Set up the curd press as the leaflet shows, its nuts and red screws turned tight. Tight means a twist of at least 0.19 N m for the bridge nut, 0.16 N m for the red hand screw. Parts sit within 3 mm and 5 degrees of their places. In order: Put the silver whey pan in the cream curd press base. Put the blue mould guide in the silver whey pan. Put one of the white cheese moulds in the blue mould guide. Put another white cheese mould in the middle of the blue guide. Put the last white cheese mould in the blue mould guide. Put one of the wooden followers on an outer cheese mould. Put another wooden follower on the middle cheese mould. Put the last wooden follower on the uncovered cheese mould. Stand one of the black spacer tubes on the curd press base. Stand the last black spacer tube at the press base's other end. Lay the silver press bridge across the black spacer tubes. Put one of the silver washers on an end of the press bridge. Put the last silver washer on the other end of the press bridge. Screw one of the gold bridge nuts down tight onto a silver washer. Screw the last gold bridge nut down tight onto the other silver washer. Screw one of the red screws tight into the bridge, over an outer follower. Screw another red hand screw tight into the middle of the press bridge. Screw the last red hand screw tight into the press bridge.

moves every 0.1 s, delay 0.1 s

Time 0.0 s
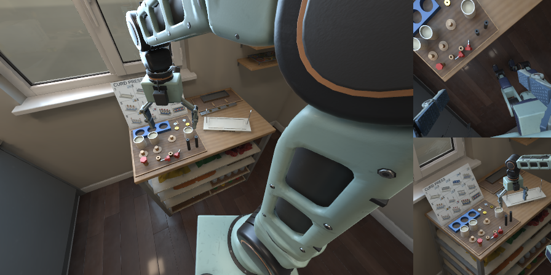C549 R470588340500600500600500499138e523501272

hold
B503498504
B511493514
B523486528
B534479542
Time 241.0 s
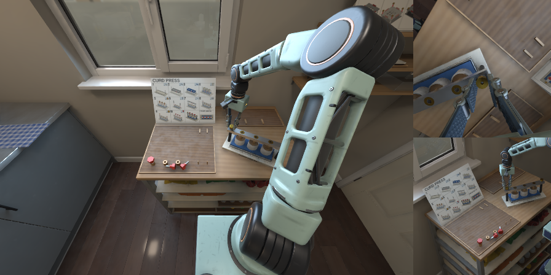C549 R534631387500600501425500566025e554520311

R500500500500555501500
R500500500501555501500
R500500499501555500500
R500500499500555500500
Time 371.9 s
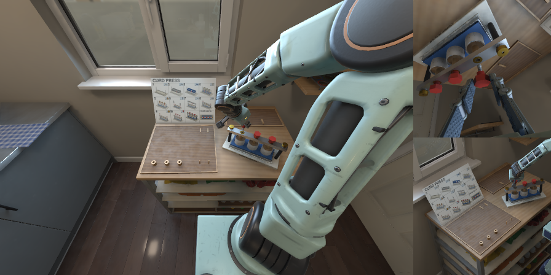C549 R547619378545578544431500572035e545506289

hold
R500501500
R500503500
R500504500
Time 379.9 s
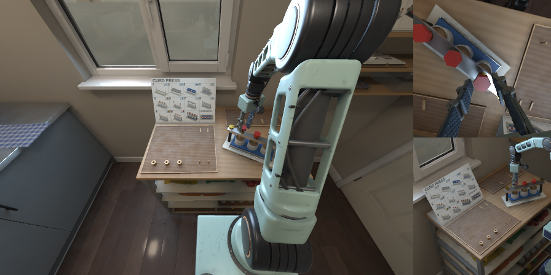C549 R549627380500600501412501453043e537512304

R500500500500446500500e514500498
R500500500500446500500
R500500500500446500500
R500500500500445500500
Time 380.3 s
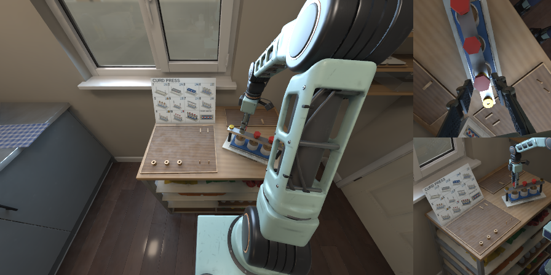C549 R549627380500600501465501406043e542512304

R500500500500445500500
R500500500500446499500
R500500500500446499500
R500500500499445500500
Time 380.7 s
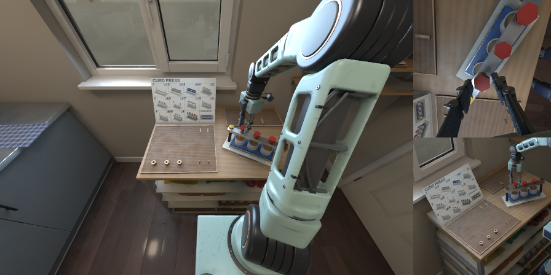C549 R549627380500600501545501410043e546513303

R500500500499446500500e515503500
R500501500500445500500
R500500500500446500500
R500500500500445500500
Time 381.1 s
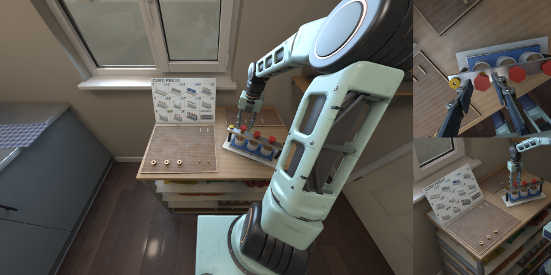C549 R549627380500600501596500472043e551514303

R500500500500445500500
R500500500500446500500
R500500500500445500500e516505500
R500500500500446499500
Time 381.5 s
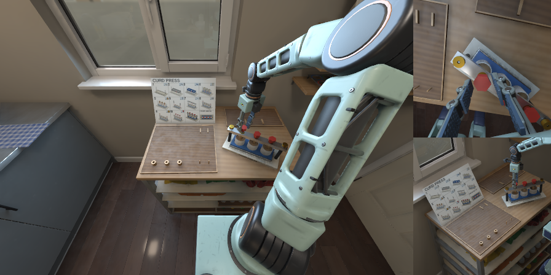C549 R549627380500600501585500552043e557515302

R500500500500445499500
R499500500500445500500
R500500500500445500500e520508500
R501501500500446500500
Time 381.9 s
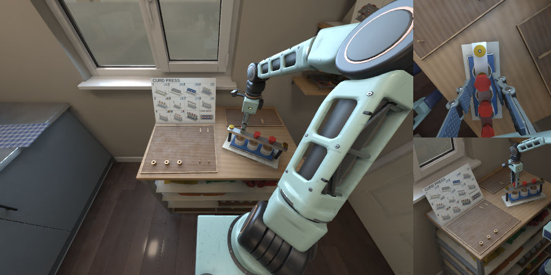C549 R549627380500600501520499598043e563517302

R500500500500446500500
R499500500500445499500
R499500500500446499500
R500500500500449500500
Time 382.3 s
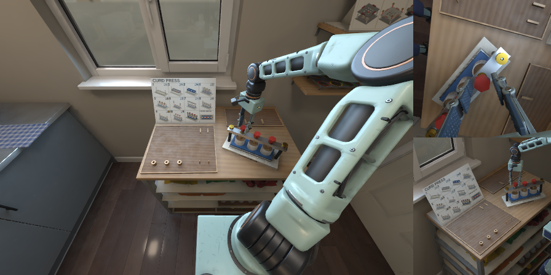C549 R549627380500600501442499582043e571521302

R501500500500469500500
R500500500500489500500
hold
hold
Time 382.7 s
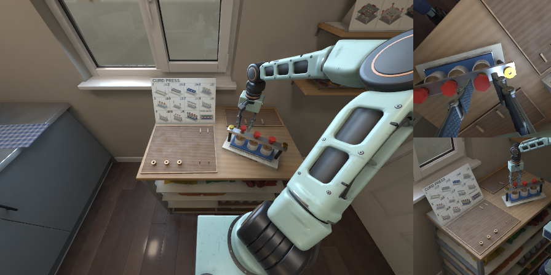C549 R549627380500600501411500545043e576524302

R500500500500501500477
hold
hold
hold
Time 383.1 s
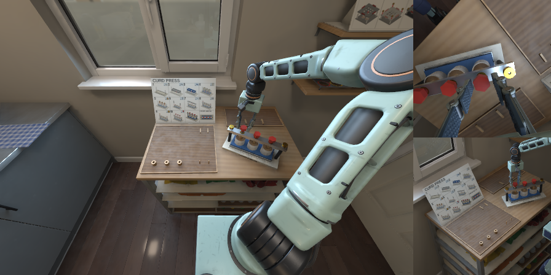C549 R548627380500600501411500545043e576523302

hold
hold
hold
hold
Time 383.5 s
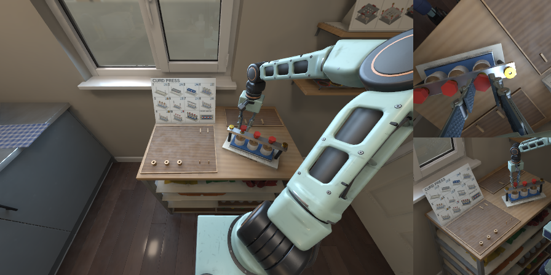C549 R549627380500600501411500545031e576523302

hold
hold
R500500500500522501500e496498500
R500500500500545501500
R500500500500554500500
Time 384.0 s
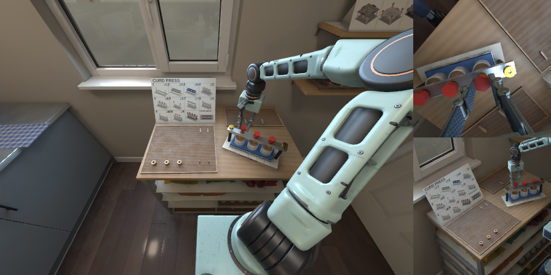C549 R549627380500600501417500556031e575523302

R500500500500554500500
R500500500500553500500
R500500500500554500500
R500500500500554500500e485494500
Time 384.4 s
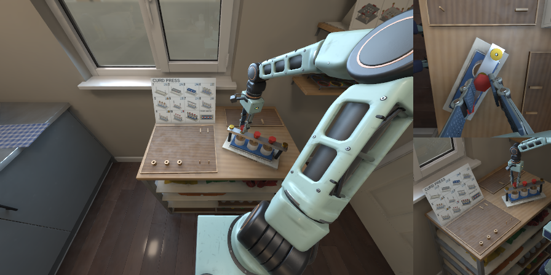C549 R549627380500600501493499600031e565518302

R500500500500555500500
R500500499500554500500
R500500499500555500500
R500501499499554500500
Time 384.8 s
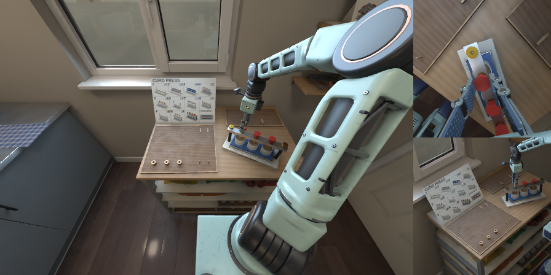C549 R549627380500600501561499579030e560516302

R500501499499553500500
R500501499500554500500
R500501499500554501500e490497500
R500501499500555501500
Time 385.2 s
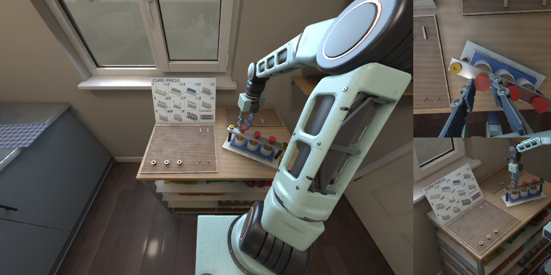C549 R549627380501600501599499511030e553514303

R500501499500555501500
R500501499500554501500
R500501499500555500500
R500501499500555500500
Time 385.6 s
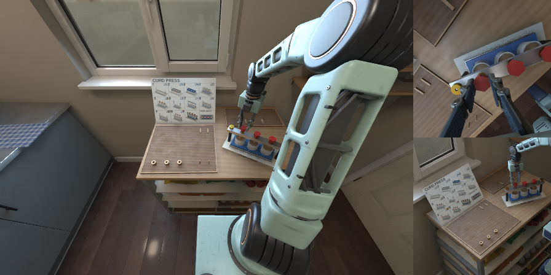C549 R549627380500600501576500435030e548513303

R500501499501554500500e492498500
R499501499501554500500
R499501499501554500500
R499501499500554500500
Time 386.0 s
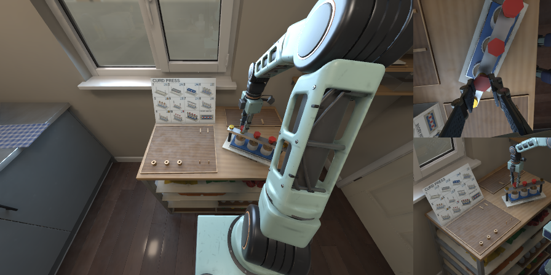C549 R549627380500600501505501400030e544513304

R500501499500553500500
R500501499501554500500
R500501500500551500513
R500501500500531500500
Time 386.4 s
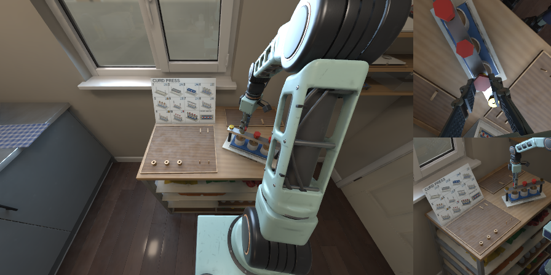C549 R549627380500600501430501428030e539513304

hold
hold
R500500500500496500500
R500500500500477500500
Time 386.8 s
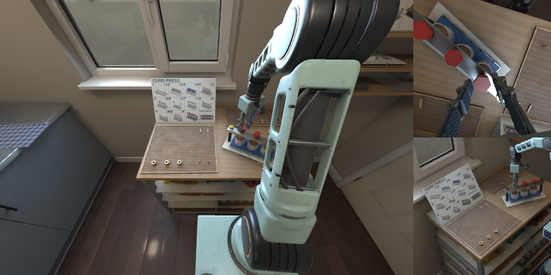C549 R549628380500600501413500450043e537513305

R500500500500457500500
R500500500500447500500e513500498
R500500500500445499500
R500500500500445500500
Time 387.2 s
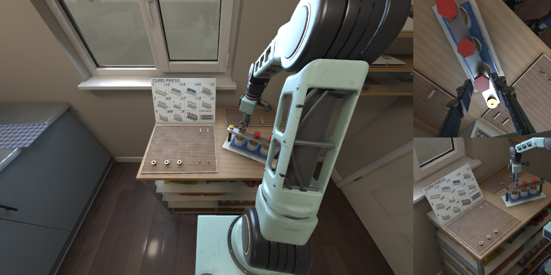C549 R549628380500600501451501413043e540513304

R500499500500445500500
R500500500500445500500
R500500500500446500500
R500500500500446500500e514502499
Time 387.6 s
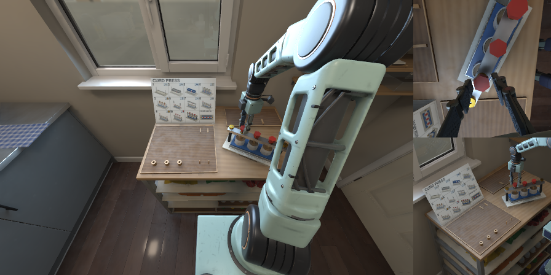C549 R549627380500600501532501405043e545513303

R500500500500446500500
R500500500500446500500
R499500500499446500500
R500500500500446499500
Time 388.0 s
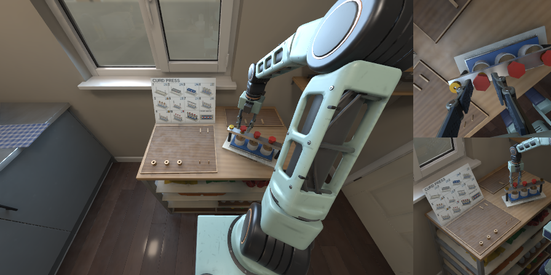C549 R549627380500600501591501458043e550513303

R500500501500446500500
R500500500500445500500e517505500
R500500500500445500500
R500500500500446500500
